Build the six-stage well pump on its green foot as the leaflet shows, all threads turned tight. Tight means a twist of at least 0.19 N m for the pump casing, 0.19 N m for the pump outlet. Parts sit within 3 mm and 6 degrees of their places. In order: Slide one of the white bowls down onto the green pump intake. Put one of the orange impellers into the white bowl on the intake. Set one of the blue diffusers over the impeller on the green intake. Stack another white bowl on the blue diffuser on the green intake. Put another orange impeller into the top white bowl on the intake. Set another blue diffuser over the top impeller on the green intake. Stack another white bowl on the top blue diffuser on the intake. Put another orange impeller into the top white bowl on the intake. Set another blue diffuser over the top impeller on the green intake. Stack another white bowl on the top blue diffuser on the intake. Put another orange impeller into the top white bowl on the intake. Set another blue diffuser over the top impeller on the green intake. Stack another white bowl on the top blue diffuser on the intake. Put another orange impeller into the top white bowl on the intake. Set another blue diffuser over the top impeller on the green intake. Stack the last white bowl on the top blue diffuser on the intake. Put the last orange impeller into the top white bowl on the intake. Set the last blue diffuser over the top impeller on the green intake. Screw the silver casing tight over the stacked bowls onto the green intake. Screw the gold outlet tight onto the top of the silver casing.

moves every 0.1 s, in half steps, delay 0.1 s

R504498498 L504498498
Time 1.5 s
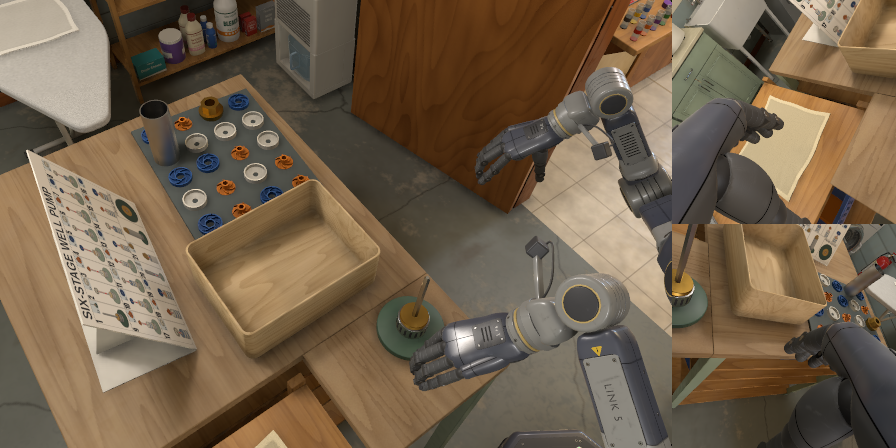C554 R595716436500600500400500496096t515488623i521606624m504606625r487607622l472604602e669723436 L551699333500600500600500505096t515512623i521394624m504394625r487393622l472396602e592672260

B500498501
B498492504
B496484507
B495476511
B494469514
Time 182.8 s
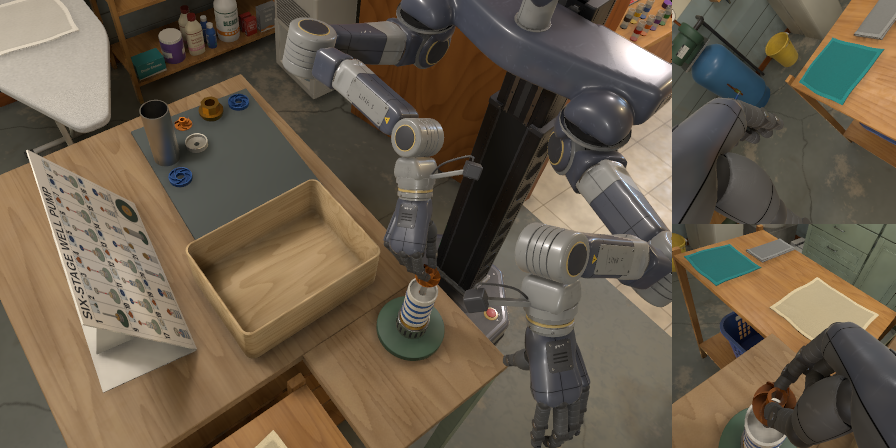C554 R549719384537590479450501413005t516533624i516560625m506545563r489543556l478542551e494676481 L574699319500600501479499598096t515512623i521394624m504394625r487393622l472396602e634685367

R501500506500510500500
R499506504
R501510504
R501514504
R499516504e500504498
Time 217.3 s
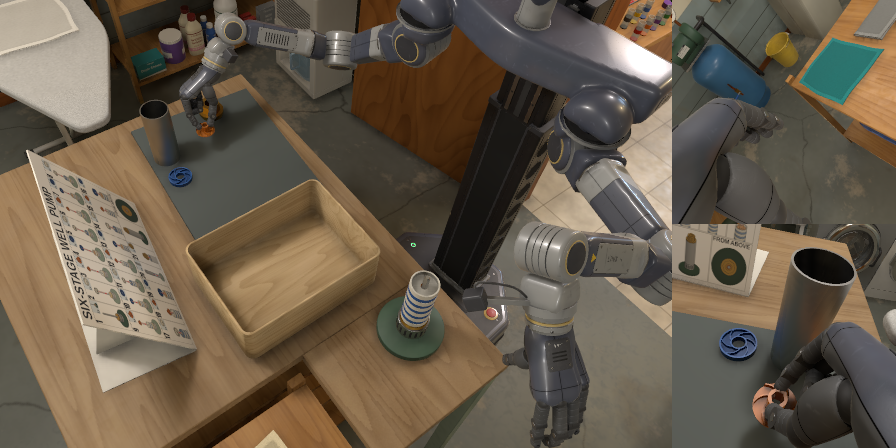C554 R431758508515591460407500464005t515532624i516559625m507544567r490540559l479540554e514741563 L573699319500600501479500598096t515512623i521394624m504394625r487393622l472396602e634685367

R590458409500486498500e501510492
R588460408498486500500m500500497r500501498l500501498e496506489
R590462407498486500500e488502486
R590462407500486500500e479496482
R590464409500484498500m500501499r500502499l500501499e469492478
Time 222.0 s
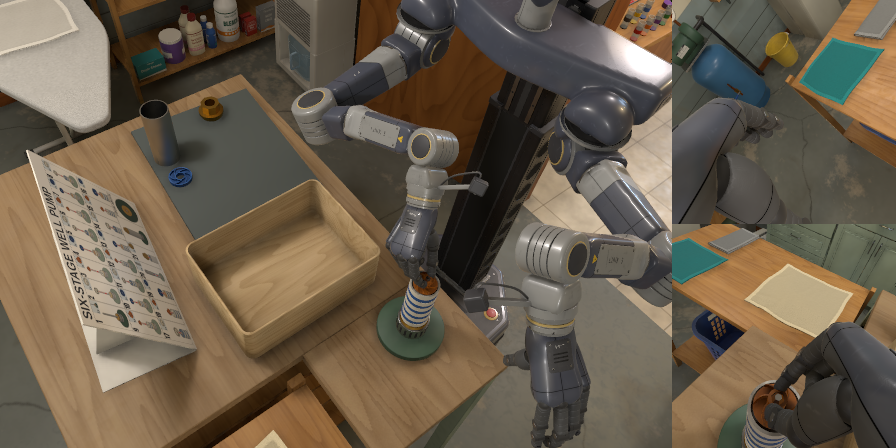C554 R550728384533590473435500424005t515532624i516559625m507545563r490543556l478542551e499712471 L574699319500600501479499598096t515512623i521394624m504394625r487393622l472396602e634685367

hold
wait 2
Rt501505499i501496499
R500498502t500499500i500499500
R499494504t500498500i500501500e498490500
R497488506t500498500i499503500
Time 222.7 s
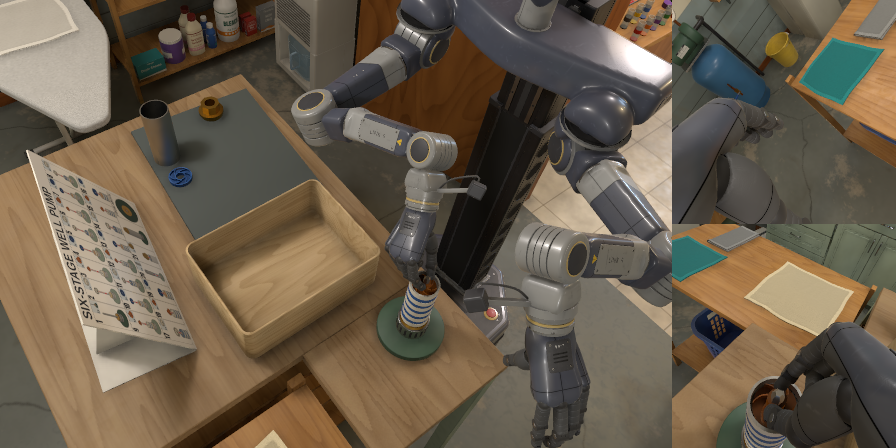C554 R549729384533590473435500424008t515530624i516560625m507545563r490543556l478542551e499712472 L574699319500600501479499598096t515512623i521394624m504394625r487393622l472396602e634685367

R487484514t500497500i499504500
R477480524500502500500t500493500i500509500m500500502r500499502l500499501
R458478541500510500500t500484500i500517500m500497504r500497503l501498505
R439480556500518500500t500480500i500521500m500500505r500498506l500499504e467498545
R425484567500524500500t500485500m499500506r500499504l501498504e463500558
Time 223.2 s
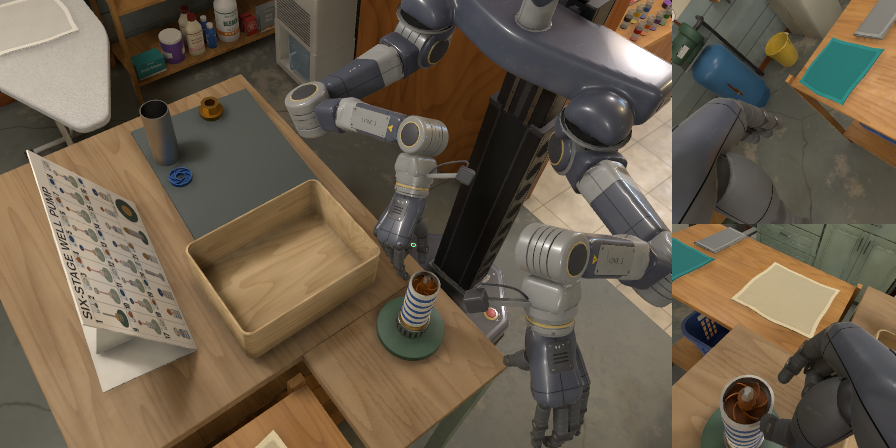C554 R540724392531590470430500429031t515515624i515578625m507543566r490540559l478540554e494711479 L574699319500600501479499598096t515512623i521394624m504394625r487393622l472396602e634685367

R420488573500530500500i500508500m499500506l501499504e466504561
R427496566500534500500m500500505r500500502l501499504e474504552
R437502556500536500500m500500504e483502539
R442504550502538500500m500500502r500500502
R444506551502538500500r500500502l500500501
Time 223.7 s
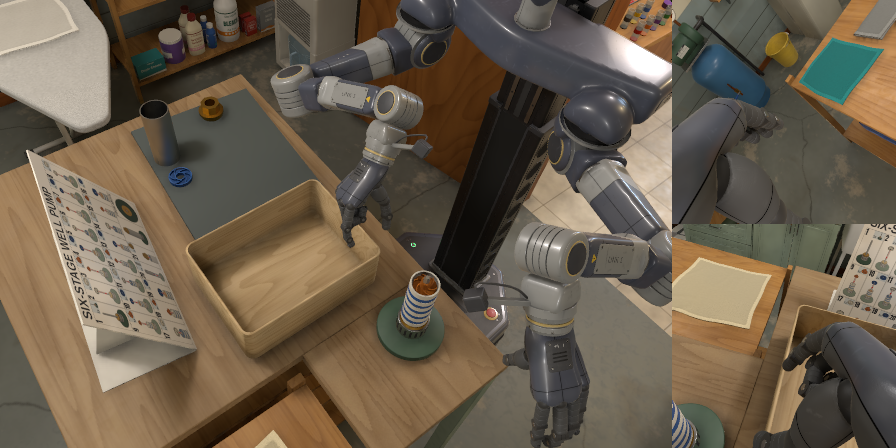C554 R520723408520590462411500455043t515507624i515586625m506544574r490540563l479539559e487712492 L574699319500600501479499598096t515512623i521394624m504394625r487393622l472396602e634685367

R442510550500536502500
R442512550500536502500r500500502e485492540
R442516550500536500500e481466545
R442516548500538500500e478456551
R442518548502538500500e483454546
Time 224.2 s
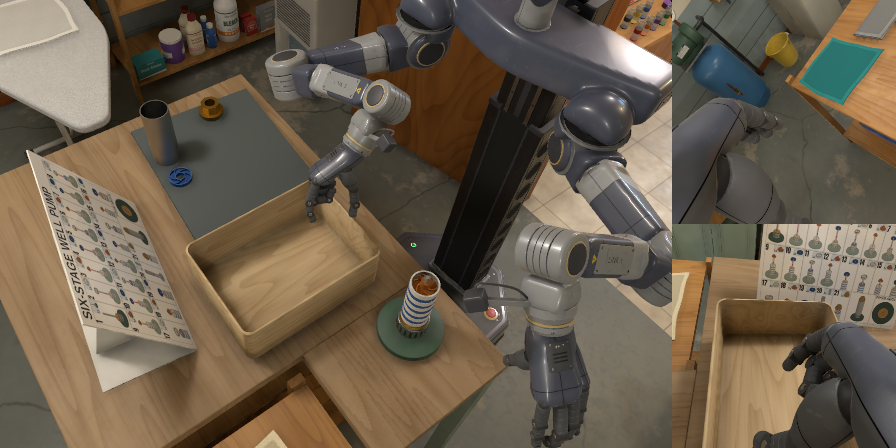C554 R503727421505590457401500489043t515507624i515586625m506544574r491540566l479539560e483707504 L574699319500600501479499598096t515512623i521394624m504394625r487393622l472396602e634685367

R443518546502536500500e488454543
R443520544500536500500e490456543
R443522544500536500500e493454537
R443522546500538500500e499452530
R445522547500538500500e499468526
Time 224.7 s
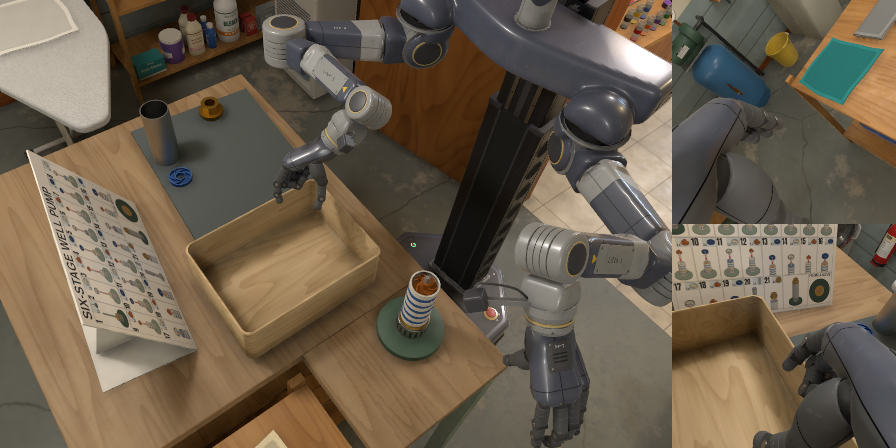C554 R486733433489590458403500524043t515507624i515586625m506544574r491540566l479539560e480695515 L574699319500600501479499598096t515512623i521394624m504394625r487393622l472396602e634685367

R445522545500536500500e500492520
R443522542500536500500
R443522542500536500500
R443524544502538500500
R443524544502538500500e500512510
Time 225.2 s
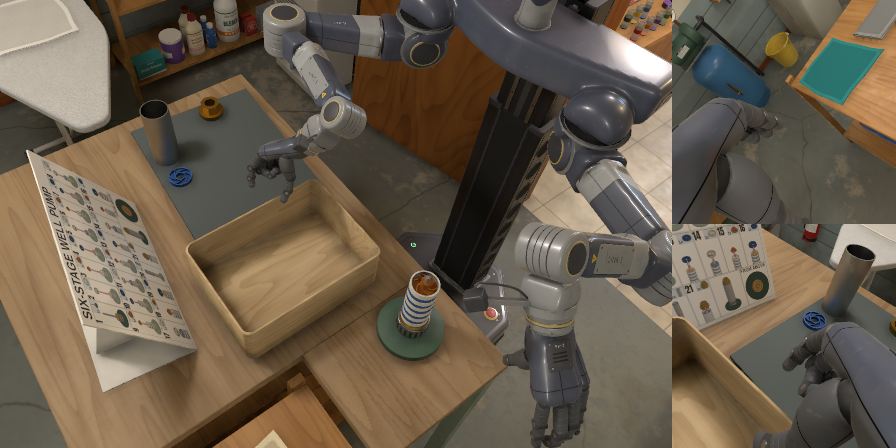C554 R470739445476590465417500556043t515507624i515586625m506544574r491540566l479539560e480697521 L573699319500600501479500598096t515512623i521394624m504394625r487393622l472396602e634685367

R443524542500536500500e500508510
R443524542500536500500e500514510 Le494504499
R443522542500538500500e501518508
R443524542500538500500e501516504
R443526542500536500500e500514498
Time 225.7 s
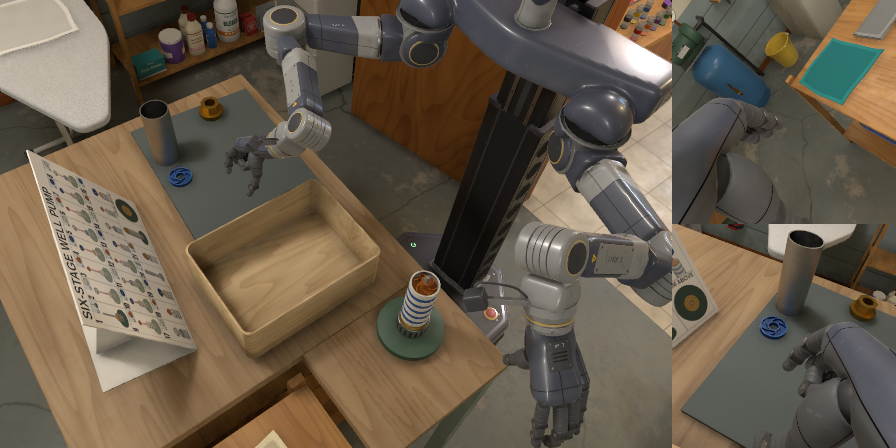C554 R455745456466590474439500579043t515507624i515586625m506544574r491540566l479539560e480699523 L573699319500600501479500598096t515512623i521394624m504394625r487393622l472396602e633685367

R443524542500536502500e500514498 Le500498502
R441522542500538502500e501516494
R441522542500538500500e501516492
R439528544500536500500e501516486
R427532552500532500500e501514494
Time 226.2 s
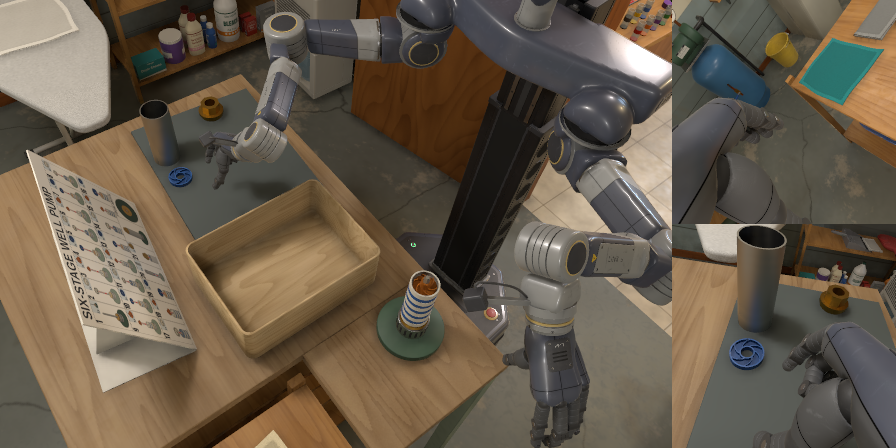C554 R436754469459590489474500597043t515507624i515586625m506544574r491540566l479539560e481704523 L573699319500600500479500598096t515512623i521394624m504394625r487393622l472396602e634685367

R420536559500528500500e501514494
R427532554500522502500e501510494
R443526542500514502500
R464518528
R481510517
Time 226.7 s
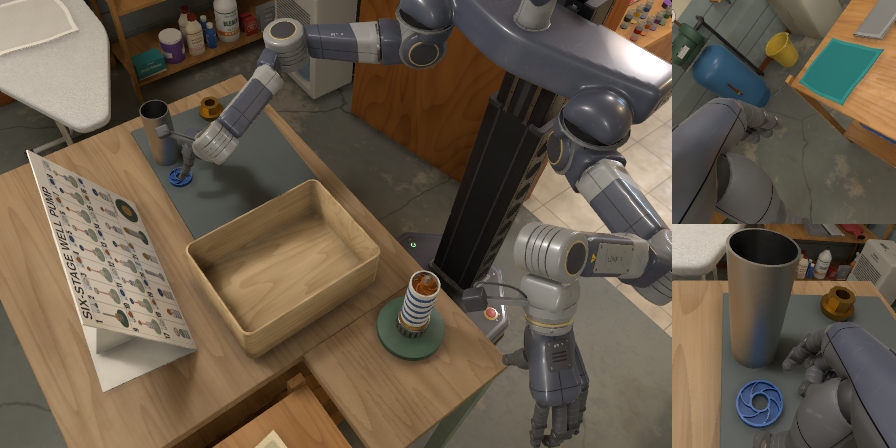C554 R419762481458590496492500600043t515507624i515586625m506544574r491540566l479539560e481707522 L573699319500600500479500598096t515512623i521394624m504394625r487393622l472396602e634685367

R492504509
hold
R502498500500502500500
R502498500
hold
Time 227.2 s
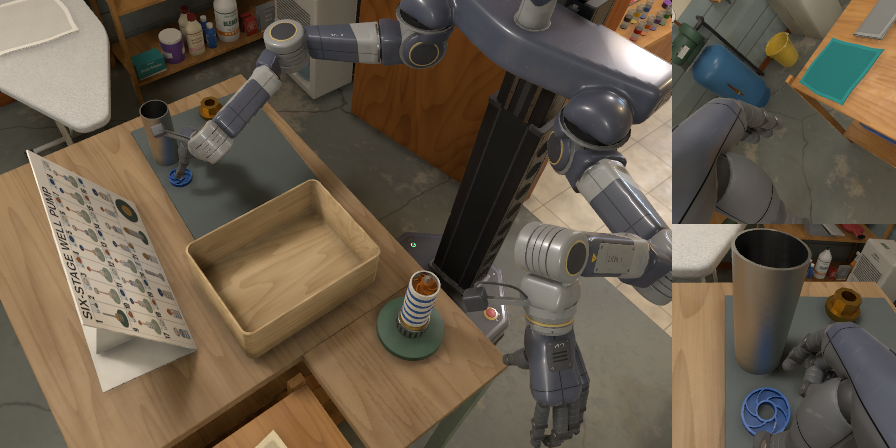C554 R417763482457590497492500600043t515507624i515586625m506544574r491540566l479539560e481708522 L573699319500600500479500598096t515512623i521394624m504394625r487393622l472396602e634685367

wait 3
R504500499
hold
hold
R502498502
hold
R500502502
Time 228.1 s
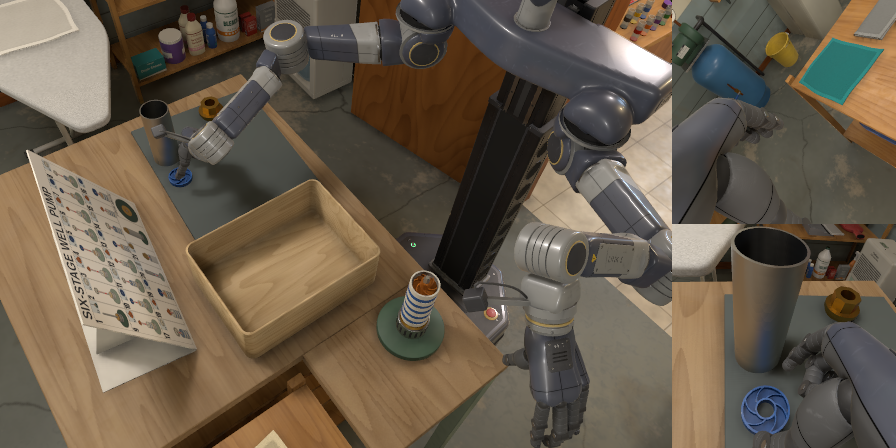C554 R418763482457590497492500600043t515507624i515586625m506544574r491540566l479539560e481708522 L573699319500600501479500598096t515512623i521394624m504394625r487393622l472396602e634685367

R495512503
R493524505
R493534505
R495536503
R500534502
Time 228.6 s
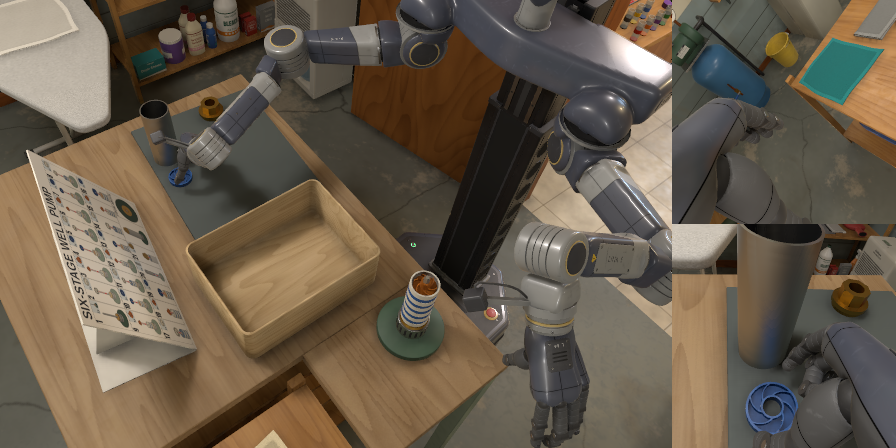C554 R416769483458590497492500600043t515507624i515586625m506544574r491540566l479539560e481710521 L573699319500600501479500598096t515512623i521394624m504394625r487393622l472396602e634685367

R500528502
R502520502
R502512502e501500494
R502504502
hold
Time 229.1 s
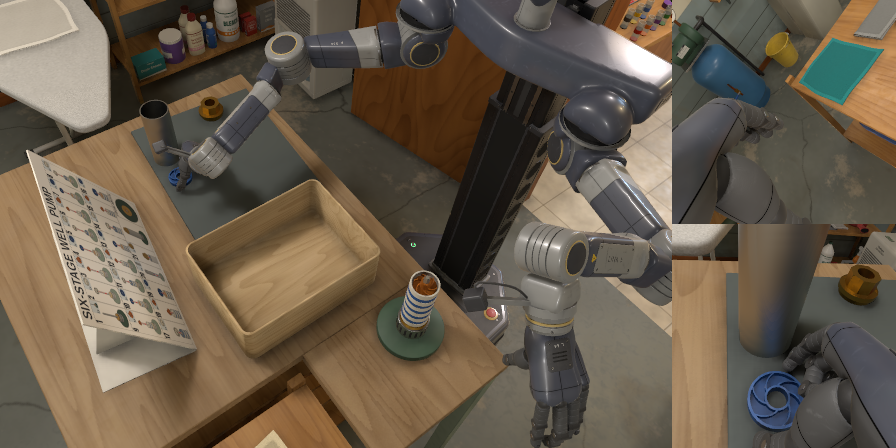C554 R416775483457590497492500600043t515507624i515586625m506544574r491540566l479539560e482713520 L573699319500600500479500598096t515512623i521394624m504394625r487393622l472396602e634685367

hold
R502500500t500509500i500492500
Rt500503500i500498500
Rt500507500i500493500m500500499r500500499l500500499
Rt500503500i500495500m500500501r499500500l500501500
R502488500
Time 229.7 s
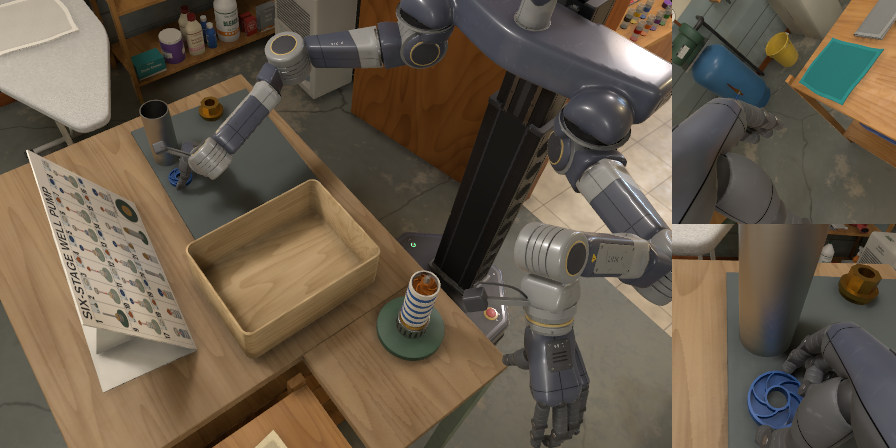C554 R416775483457590497492500600034t515513624i515580626m506544574r490540565l479539559e482714519 L573699319500600501479500598096t515512623i521394624m504394625r487393622l472396602e634685367

R506472499i500497500m500500501
R516450493500494500500t500507499i500494499m500500497r500500498l500500498
R530436483500486500500t501512499i501489499r500500497
R552428469500478500500m500500497l501500497e495462526
R569428456500470500500t500513499i501488499m500500497r500500497
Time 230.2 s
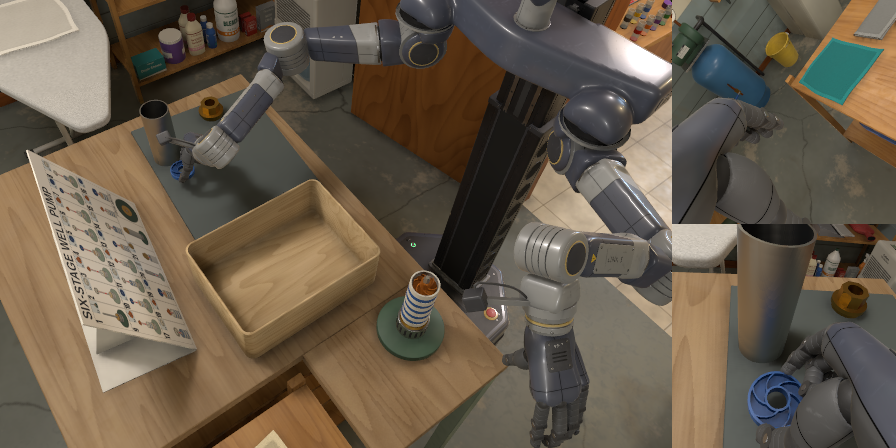C554 R422762478458590492482500598033t515514624i515579625m506544572r490540563l479540557e481707524 L573699319500600500479500598096t515512623i521394624m504394625r487393622l472396602e634685367

R569442456500466500500m500500497r500500497l501501498
R562458461500466500500m500500497l500500498
R556466463500464500500m500500497r500500497l500500498e500480512
R556470463500462498500e500476512
R556474463500464498500i501487498m500500497r500501497l500501498
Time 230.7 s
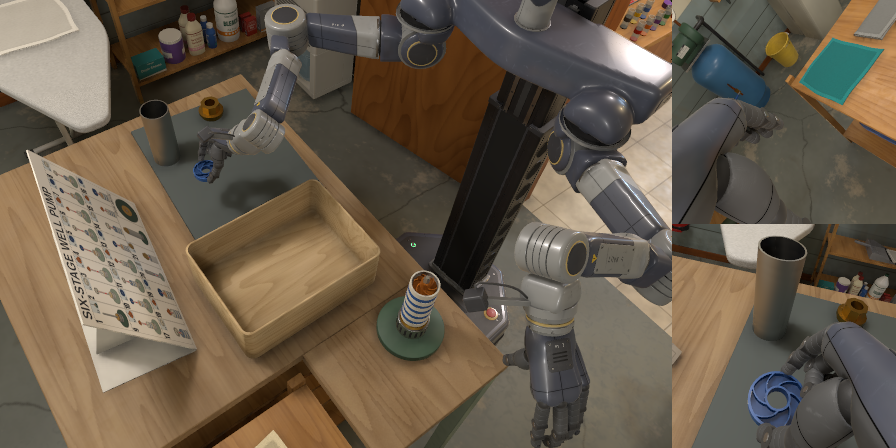C554 R439750466463590479450500587033t515514624i515579626m506544567r490540559l478540554e481701529 L573699319500600501479499598096t515512623i521394624m504394625r487393622l472396602e634685367

R556474461500464500500
R556474461500464500500m500500497r500501498l500501498
R558476462498464500500e499482504
R558478462498464500500
R557478464500464500500i502488499m500501499r500501499l500501499
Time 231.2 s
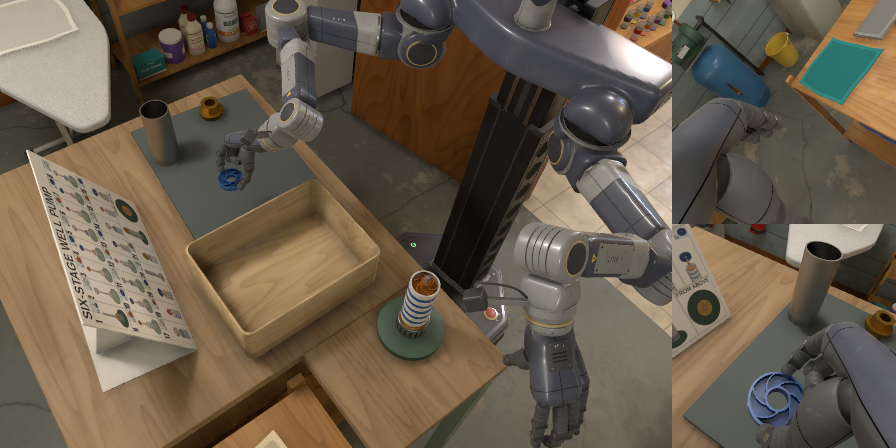C554 R455743454472590468424500565033t515514624i515579625m506544563r490541557l478541552e481697530 L573699319500600501479500598096t515512623i521394624m504394625r487393622l472396602e634685367

R558478462500462500500
R556480460500462500500e500486490
R556480460500464498500r500502500e498488489
R558478460500464498500e499490486
R558480462498464500500e498492489
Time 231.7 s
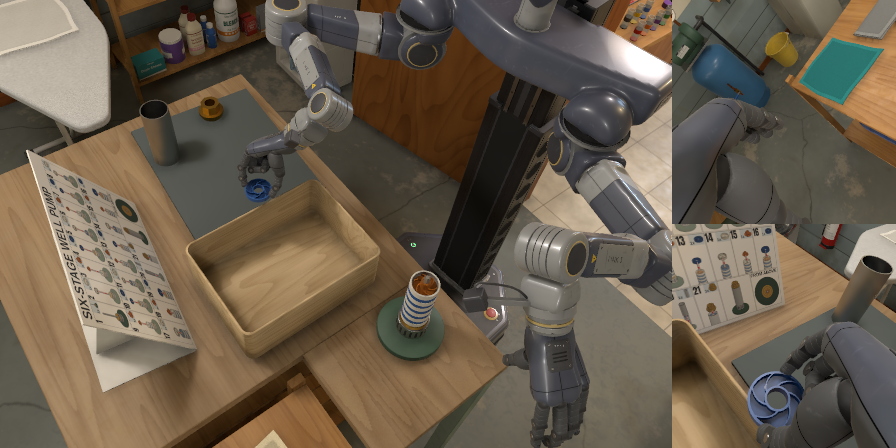C554 R472737443485591460406500534033t515514624i516579626m506545563r490543556l478542551e481694527 L573699319500600500479500598096t515512623i521394624m504394625r487393622l472396602e634685367

R556482461498464500500e501492486
R556480460500464500500e500490480
R556480460500462500500e499496482
R556478460498462500500e499496484
R558482460498464500500e500494476
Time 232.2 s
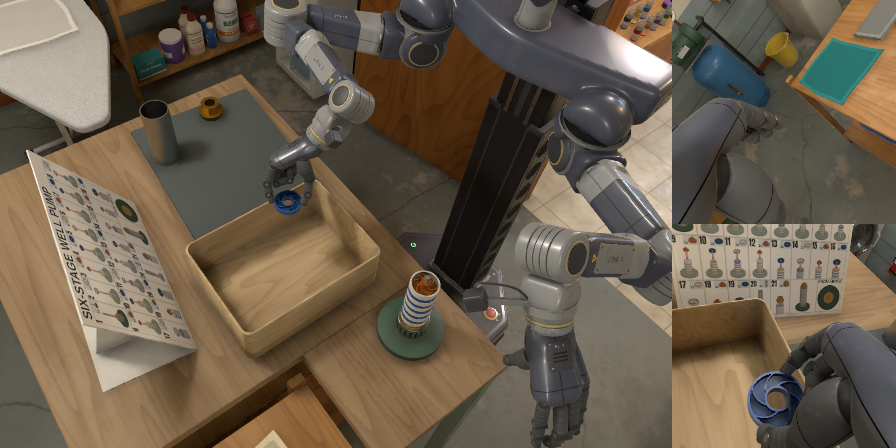C554 R488732431500590457400500500033t515514624i516579626m506545563r490544556l478542551e480692523 L573699319500600501479499598096t515512623i521394624m504394625r487393622l472396602e634685367

R558480460500464500500t502513498i500488498
R556480460500464500500
R556480460500464500500
R556480460500464500500e501494472
R557482458498464500500e501494474
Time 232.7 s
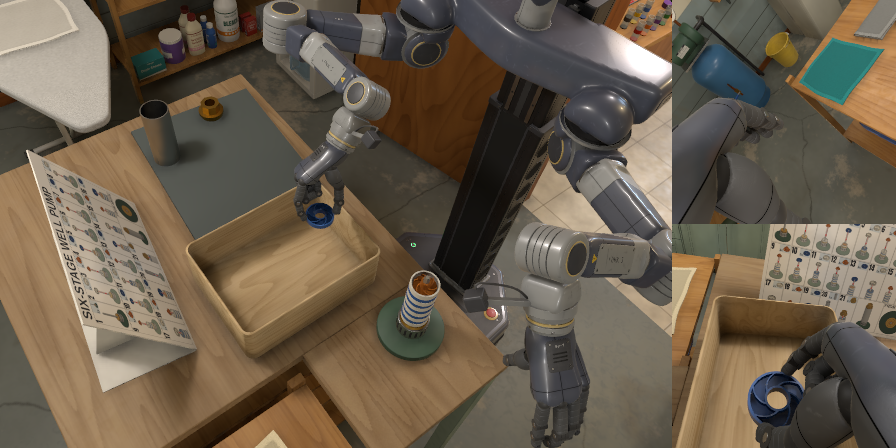C554 R504727419514591460406500466033t516514624i514579625m506545563r490544556l478542551e481690515 L574699319500600501479500598096t515512623i521394624m504394625r487393622l472396602e634685367

R557482458498464500500e501500470
R558482460500462500500e505500464
R558482460500462498500e504500466
R557482458498464498500t500512499i502488499
R559484456498464500500
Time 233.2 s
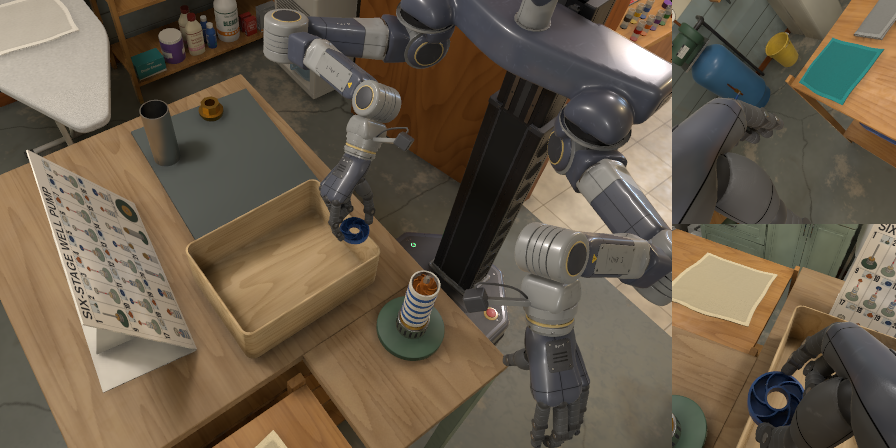C554 R520723407528591468424500435033t516514624i515579625m506545563r490544556l478542551e482690505 L574699319500600501479500598096t515512623i521394624m504394625r487393622l472396602e634685367

R563486455500464500500
R568484451500466500500e517498442
R578486443498468500500e525492431
R587490439498470500500e533498421
R577496447498478500500e533502429
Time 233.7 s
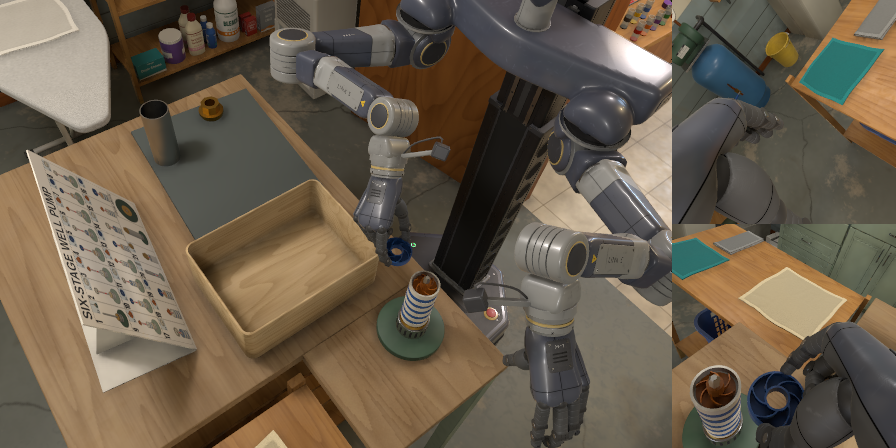C554 R541719392536591478448500414033t515514624i515579625m506545563r490544556l478542551e488689487 L574699319500600501479500598096t515512623i521394624m504394625r487393622l472396602e634685367

R558504460500486500500e528504446
R537508476
R520508489
R509504498
hold
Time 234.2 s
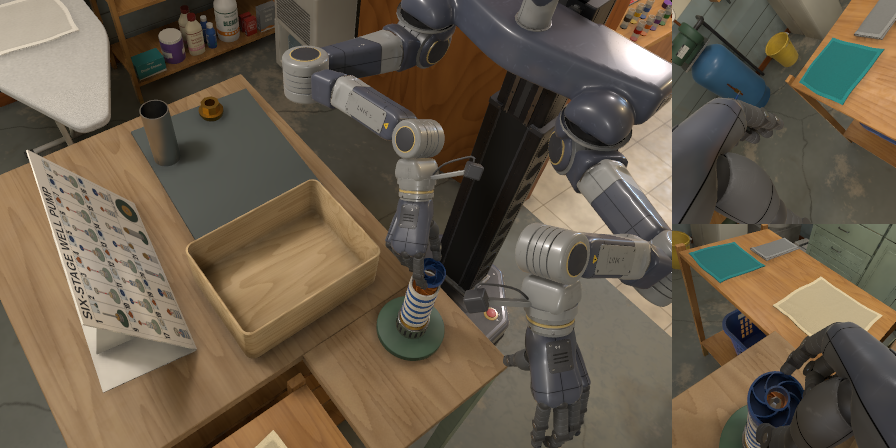C554 R551721385537591481454500411033t515514624i515579625m506545563r490544556l478542551e493690478 L574699319500600501479499598096t515512623i521394624m504394625r487393622l472396602e634685367

R499498504498500500500
hold
R500498502
R498500500
R496502499
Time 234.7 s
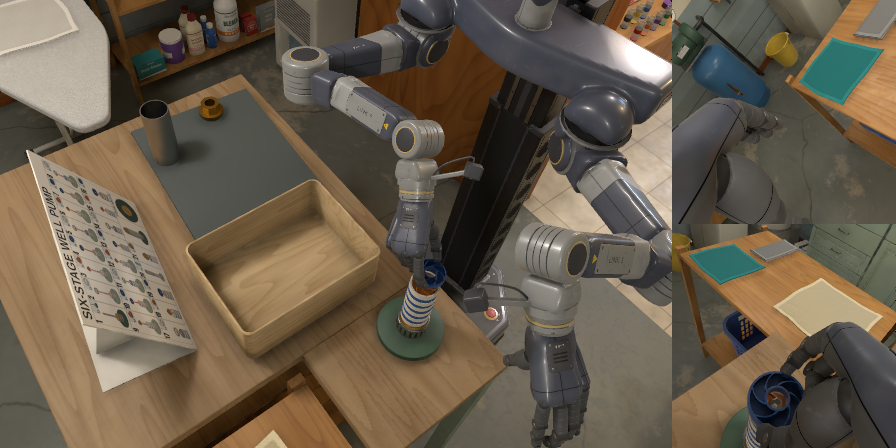C554 R550721385538590480454500411033t515514624i515579625m506545563r490544556l478542551e493690478 L574699319500600501479499598096t515512623i521394624m504394625r487393622l472396602e634685367

R496506501
R497510504
R501514504
R502516502
R502516502
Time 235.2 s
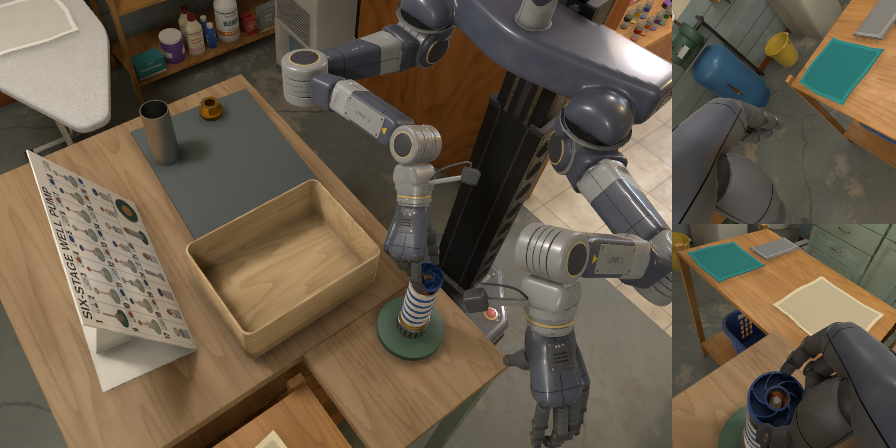C554 R550725384538590480454500411033t515514624i515579625m506545563r490544556l478542551e493692478 L574699319500600501479499598096t515512623i521394624m504394625r487393622l472396602e634685367

R499514504
R499512504
R499510504
R501506504
hold
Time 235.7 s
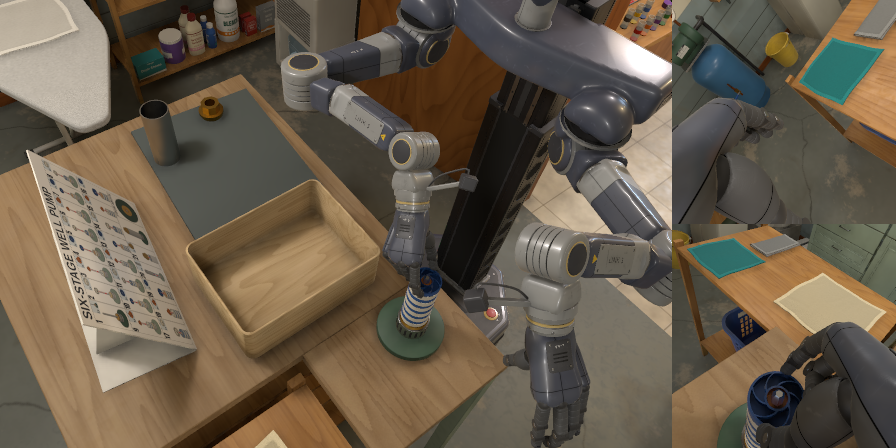C554 R550728384538590480454500411033t515514624i515579625m506545563r490544556l478542551e492694478 L574699319500600501479499598096t515512623i521394624m504394625r487393622l472396602e634685367

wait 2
R500498502
Rt500509499i500491499
Rt500503500i500497500
R501496504t500499500i500501500
R499492504t500498500i500502500e500488502
R497488506t500497500i500503500e500486502
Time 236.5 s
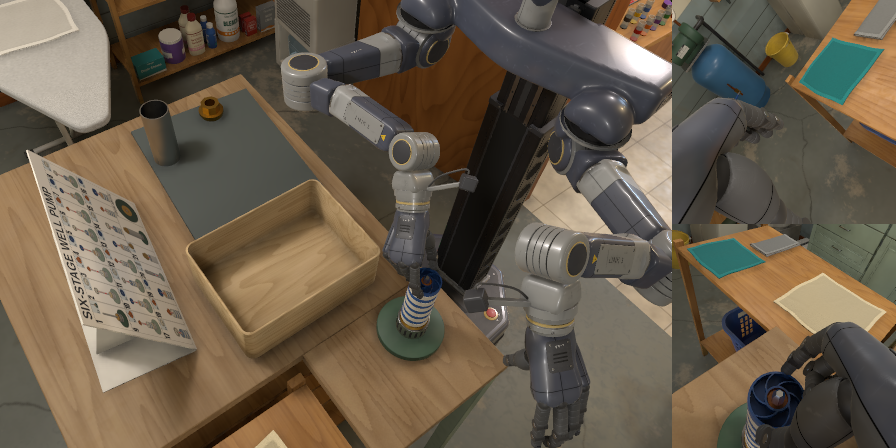C554 R550728384538590480454500411036t515512624i515580626m506545563r490544556l478542551e492694478 L574699319500600501479499598096t515512623i521394624m504394625r487393622l472396602e634685367

R488484512t500496500i500504500
R478482520t500491500i500509500m500499505r500498503l501498502
R459482537500502500500i500508500m500499506r500499503l501497504
R442482552500504500500t500495500m500500506r500498506l500499504
R425486567500506500500m500500506r500499503l500499503e465500581
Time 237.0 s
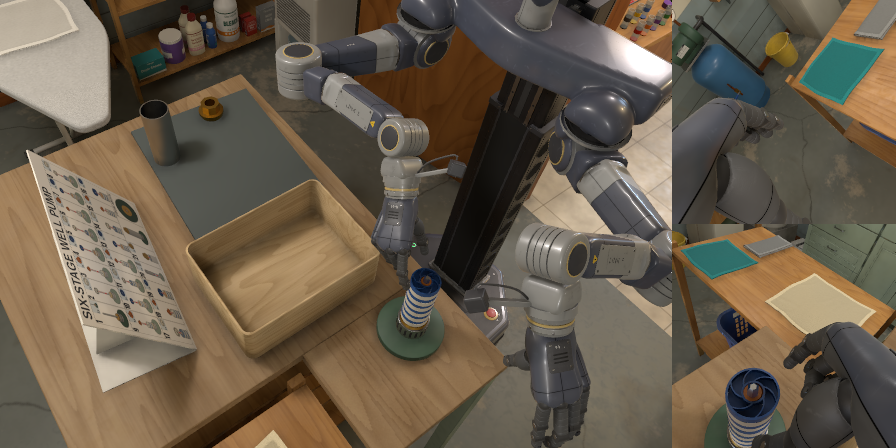C554 R541723391537591479452500412049t515503625i515590626m506544568r490542560l478540554e487693488 L574699319500600501479499598096t515512623i521394624m504394625r487393622l472396602e634685367

R412490579500508500500m500500505e463504603
R405492584500512500500r500500502l500500502e470510610
R403496584500516500500m500500502l500500502e480516608
R403498584500516500500e491518606
R403500584500516498500r500500502l501500502e498518609
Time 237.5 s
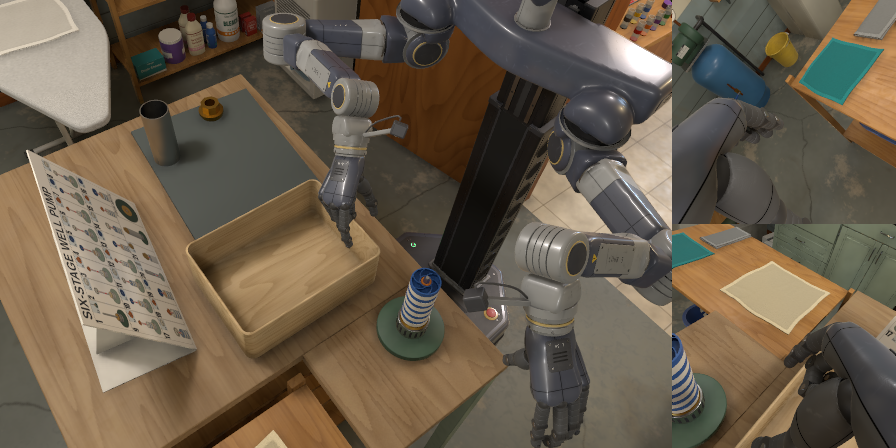C554 R515721413534590474442499419050t515502624i515591626m506544574r490541563l478540557e480696518 L574699319500600501479499598096t515512623i521394624m504394625r487393622l472396602e634685367

R403502584502516498500
R404502582502516500500
R404502582500516500500r500499501l500499501e521524593
R404502582500516500500e526518588
R404502582500518500500e529520574
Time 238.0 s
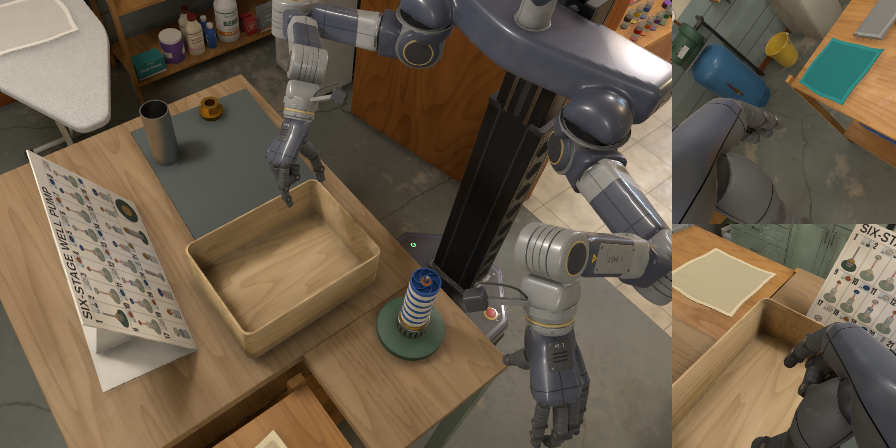C554 R487722435531590469430500429050t515502624i515591626m506544574r490540566l479539559e485702545 L573699319500600501479499598096t515512623i521394624m504394625r487393622l472396602e634685367

R404502582500518500500e530522560
R404502582500516500500e529516552
R404504582502516502500e527514544
R404504580502516502500e524510537
R404502580500518500500e521508530
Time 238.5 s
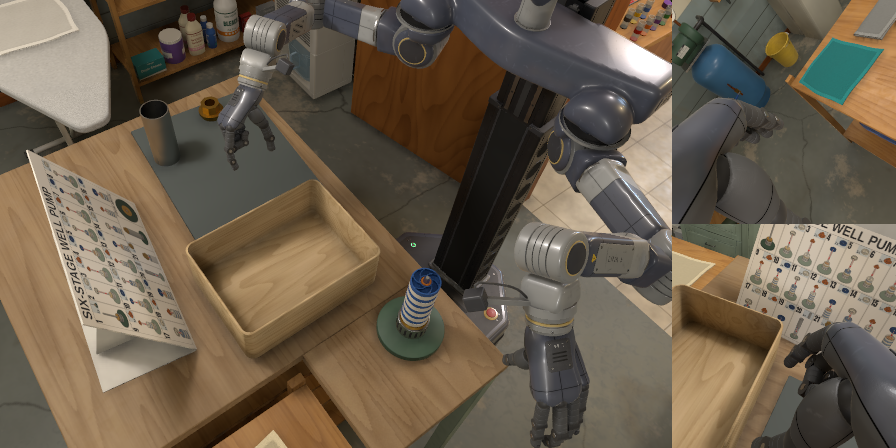C554 R460723458525590465419500441050t515502624i515591626m506544574r490540566l478539560e493707560 L573699319500600501479500598096t515512623i521394624m504394625r487393622l472396602e634685367

R404502582500518500500e516508521
R404504582500516500500e512506514
R404504580500516500500e507504507
R404504580500518500500e502498502
R404504580502516502500e495494495
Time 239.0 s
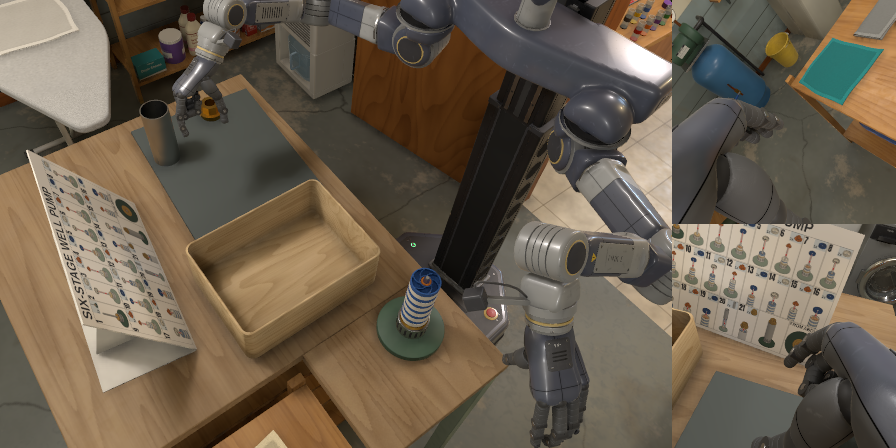C554 R432725480520590461411500455050t515502624i515591626m506544574r490540566l478539560e496708564 L573699319500600500479500598096t515512623i521394624m504394625r487393622l472396602e634685367

R406504580502514502500e490494488
R411506575500512500500e485490481
R416506570500510500500e480486474
R430506558500506502500e479488472
R447508543500504502500e482488474
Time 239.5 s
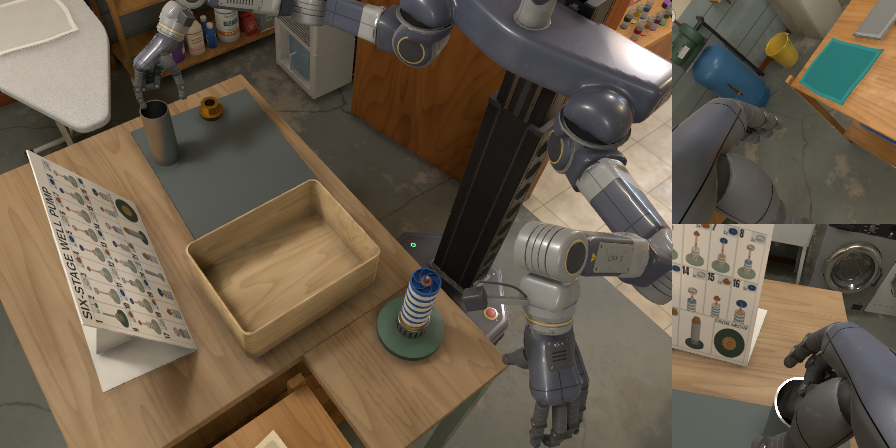C554 R408727499516590459407500463050t515502624i515591626m506544574r490540566l478539560e492705559 L573699319500600500479500598096t515512623i521394624m504394625r487393622l472396602e634685367

R466506528e486490479
R483502517
R495500507
hold
hold
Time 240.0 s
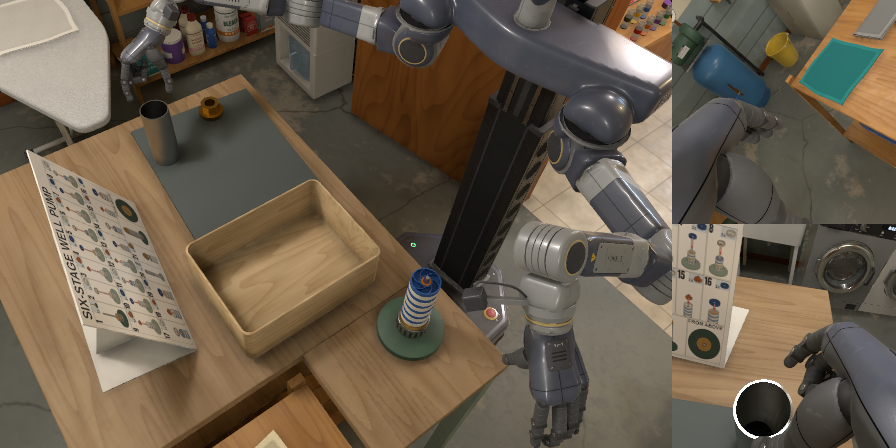C554 R403728504516590459407500464050t515502624i515591626m506544574r490540566l478539560e490704556 L573699319500600500479500598096t515512623i521394624m504394625r487393622l472396602e634685367

R505506495
R506516491502500500500
R506528491
R508534491
R507534495
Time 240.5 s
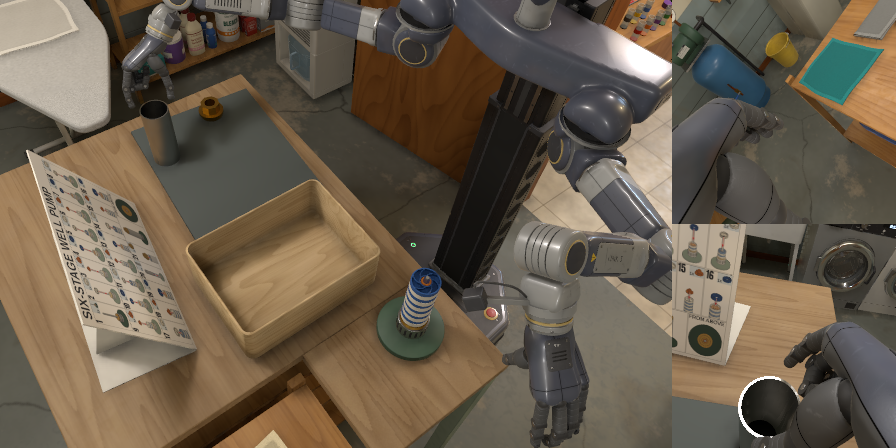C554 R403733502516590460407500464050t515502624i515591626m506544574r490540566l478539560e491706556 L573699319500600500479500598096t515512623i521394624m504394625r487393622l472396602e634685367

R504530499502502502500
R502524500
R502516498500500500500
R502508498
hold
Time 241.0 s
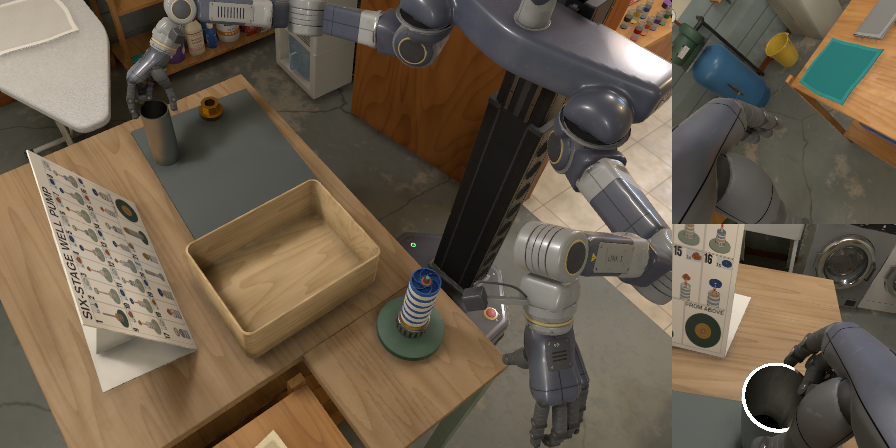C554 R403740501515591461406500465050t515502624i515591626m506544574r490540566l478539560e492711557 L573699319500600500479500598096t515512623i521394624m504394625r487393622l472396602e634685367

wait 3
Rt500504500i500497500
Rt500511500i500489500
Rt500511500i500489500
Rt500503500i500497500
Rt501512499i501490499m500500498r500500498l501501498
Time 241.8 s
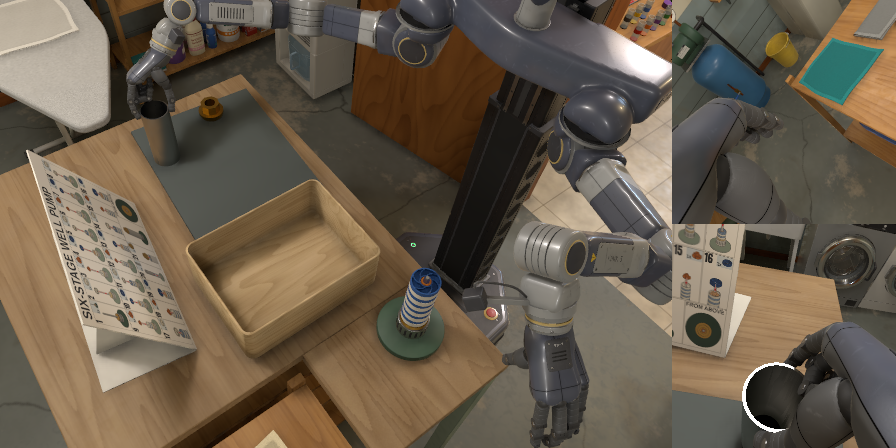C554 R403740501515591461406500465041t515508624i515584626m506544574r490540565l479539559e492711557 L573699319500600500479500598096t515512623i521394624m504394625r487393622l472396602e634685367

Rt501522498i502480498m500500497r500500497
Rt501526497i502476497m500500497l501500497
R504492501t501528496i502473496m500500497r500500497l500500497
R506486499m500500497r500500497
R511480496m500500497r500500497l500500498
R516472491t503528495m500500497r500500497l501501498
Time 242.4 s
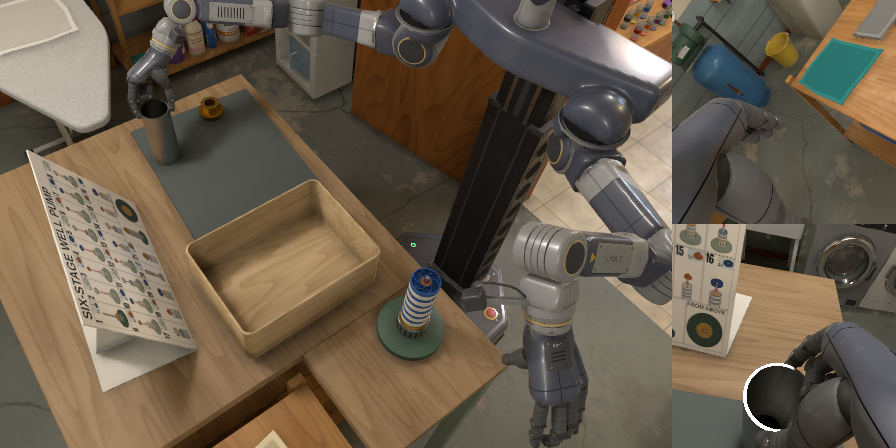C554 R404738501515591461406500465039t514510625i514583625m506544569r491540560l479539555e492711557 L573699319500600500479500598096t515512623i521394624m504394625r487393622l472396602e634685367

R523468484
R531464477500498500500m500500497r500501497l500501498e504488509
R540466471500496500500e508488514
R547466466500494500500t503527496m500500497r499501498l500501498e508488514
R552464461e504492509
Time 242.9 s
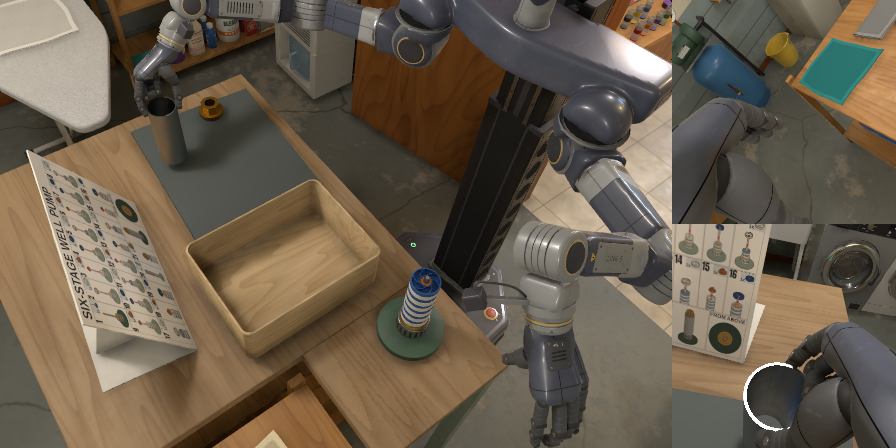C554 R412731495515591461407500463039t514510624i514584626m506544565r491541557l479541552e493709560 L573699319500600500479500598096t515512623i521394624m504394625r487393622l472396602e634685367

R559464456498494500500e504492509
R564464451498492500500m500501499r500502499l500501499e503490507
R566464449500490500500e500488502
R569464448500488500500e498488500
R569466448500488500500e496488497
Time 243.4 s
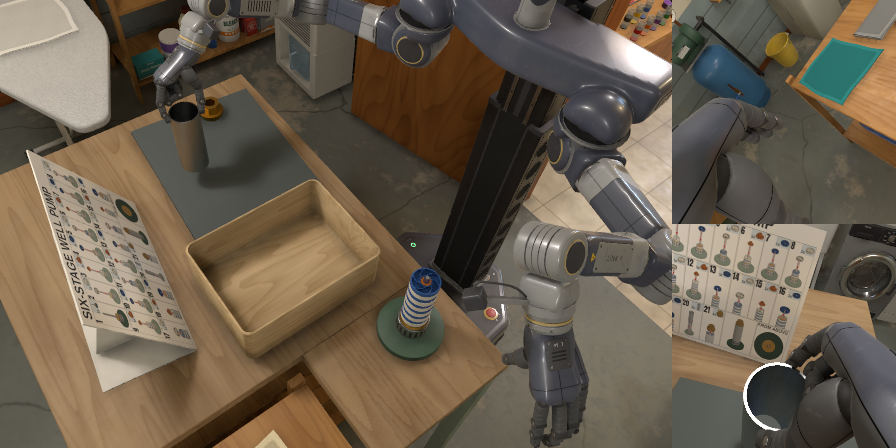C554 R430722480519591462410500455039t514510624i514584626m506545563r490543556l478542551e495706563 L573699319500600500479500598096t515512623i521394624m504394625r487393622l472396602e634685367

R569468448500490500500e493486493
R567468447500488500500e490484488
R567468447500488498500e488484486
R569470448498488498500e487480483
R569470448498488500500e488480486
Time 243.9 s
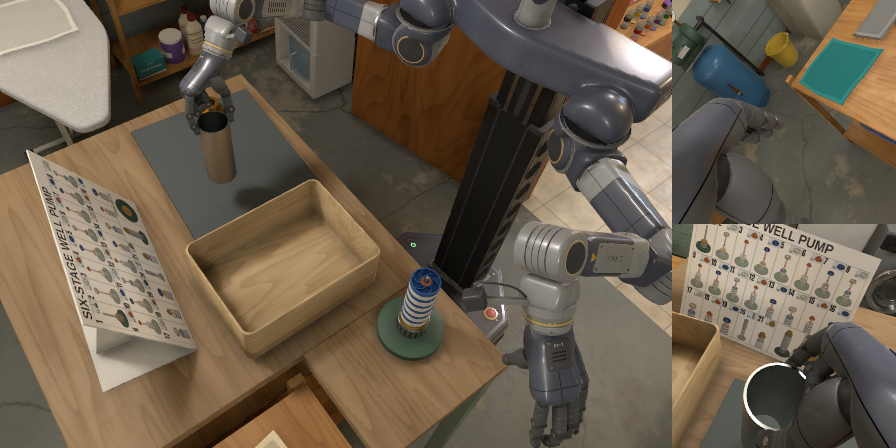C554 R448714465523591465416500446039t514510624i514584626m506545563r490543556l478542551e493701561 L573699319500600500479500598096t515512623i521394624m504394625r487393622l472396602e634685367

R569470448500490500500e484478477
R569468448500490500500e482476474
R569470448500488500500e481474468
R569470448500488500500e480476464
R569470448500488500500e481476462
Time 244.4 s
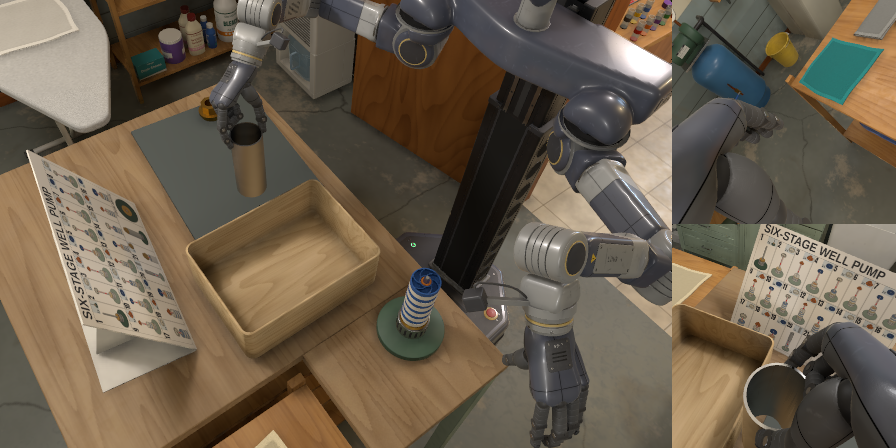C554 R467707450526591467422500438039t514510624i514584626m506545563r490543556l478542551e489695554 L573699319500600500479500598096t515512623i521394624m504394625r487393622l472396602e634685367

R567472447498488500500e482472456
R569472448498488500500e484470456
R569470448500490500500
R569470448500490500500
R569472448500488500500e480494431
